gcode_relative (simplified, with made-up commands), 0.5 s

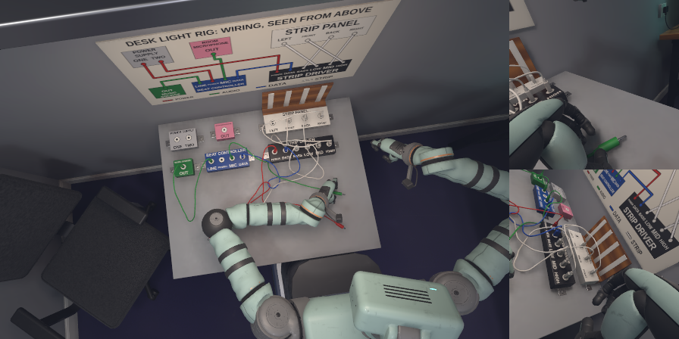R 513 -174 175, 0 0 -100, 82 58 0, 11, tips 15 23 91, 15 56 92, 5 37 62. L 421 -53 17, -16 -47 -87, -94 33 0, 12, tips 14 -22 90, 14 -57 92, 6 -37 62. Base. Camera 355 232 1150, 17 -1 -99, -15 -99 -2

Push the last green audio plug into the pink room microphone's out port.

T1 G91 G1 X0.2 Y-0.3 Z-0.2 A0.0 B0.0 C0.0 S11.3
T2 G91 G1 X-2.0 Y-8.5 Z-16.8 A0.0 B0.3 C-0.3 S11.8
